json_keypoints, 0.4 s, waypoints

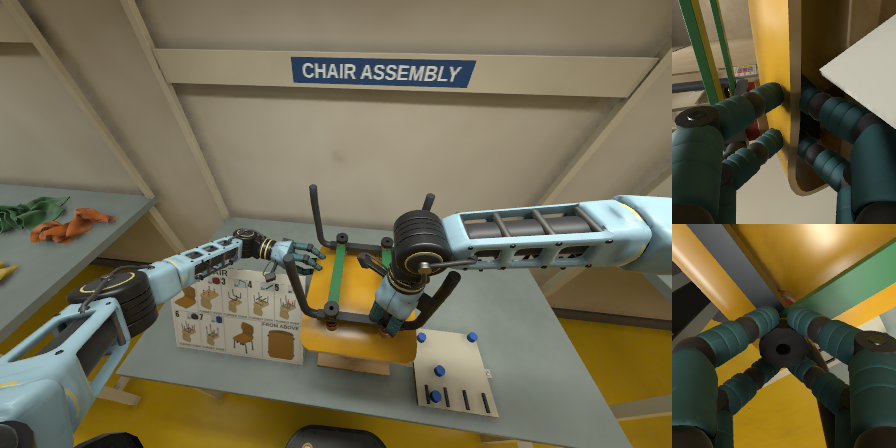R 340 -86 1057, 0 0 -100, 80 -61 -1, 4, tips 19 -11 130, 19 10 130, -19 9 130, -19 -10 130. L 511 88 979, -11 -98 -17, 10 16 -98, 1, tips 18 10 130, 19 -7 130, -19 -7 130, -19 11 130. Base. Camera 137 7 1503, 72 6 -70, 8 -100 0
{"right": {"points": [340.2, -86.2, 1177.4, 330.0, -78.5, 1057.4, 349.3, -93.2, 1057.3], "thumb": [18.7, -10.6, 130.4], "index": [18.6, 9.9, 130.1], "middle": [-18.6, 9.5, 130.5], "ring": [-18.6, -9.5, 130.2]}, "left": {"points": [524.5, 205.5, 999.1, 512.4, 89.6, 968.5, 510.3, 86.3, 988.8], "thumb": [18.5, 9.9, 129.7], "index": [18.6, -7.0, 130.2], "middle": [-18.6, -6.6, 130.5], "ring": [-18.6, 10.7, 129.9]}, "base": [0.0, 0.0, 0.000]}

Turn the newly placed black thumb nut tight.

{"right": {"points": [339.6, -86.0, 1178.3, 321.4, -77.9, 1058.3, 358.0, -93.4, 1058.3], "thumb": [18.9, -17.6, 131.4], "index": [18.6, 17.9, 131.1], "middle": [-18.6, 17.8, 131.5], "ring": [-18.6, -18.5, 131.5]}, "left": {"points": [524.5, 205.5, 1000.8, 512.6, 89.9, 969.2, 510.5, 86.4, 988.8], "thumb": [19.0, -15.1, 113.7], "index": [17.6, 25.0, 109.2], "middle": [-19.6, 26.5, 107.5], "ring": [-19.6, -30.3, 91.9]}, "base": [0.1, -0.1, 0.000]}
